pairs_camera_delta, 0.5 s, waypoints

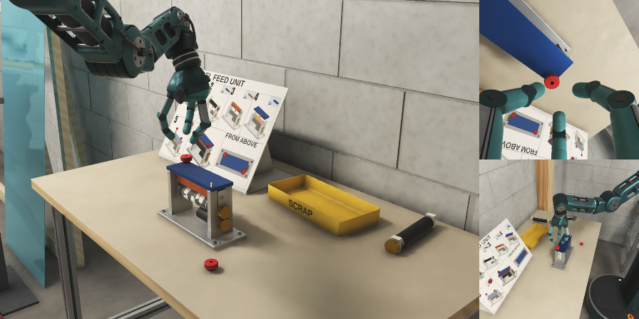R -128 -61 1222, -15 89 44, -78 -38 50, 41, tips 0 -30 152, 25 14 153, -25 14 153. Base. Camera 552, 0 -94 -33

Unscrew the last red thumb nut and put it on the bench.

position x=+3 y=+28 z=+13 rotation rx=+0.3 ry=+27.1 rz=+9.7 grip=+1 thumb thumb_x=+0 thumb_y=-1 thumb_z=+1 index index_x=+0 index_y=+0 index_z=+0 middle middle_x=+0 middle_y=+0 middle_z=+0 | base forward=+0 left=+0 turn_left=+0.0
